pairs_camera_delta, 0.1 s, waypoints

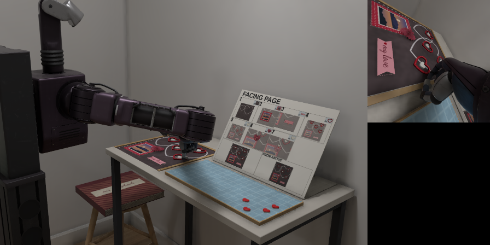R 5 136 1507, -1 96 29, 15 -29 95, 8, tips 15 23 91, 15 52 92, 5 37 57, -8 34 50, -18 34 45. Base. Camera 564, 1 -96 -27

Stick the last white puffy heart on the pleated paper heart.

position x=-16 y=-6 z=+20 rotation rx=+0.2 ry=-1.0 rz=-0.5 grip=-3 thumb thumb_x=+0 thumb_y=+1 thumb_z=-1 index index_x=+0 index_y=-4 index_z=-2 middle middle_x=+0 middle_y=+0 middle_z=+0 ring ring_x=+0 ring_y=-1 ring_z=+0 little little_x=+0 little_y=+0 little_z=+0 | base forward=+0 left=+0 turn_left=+0.0
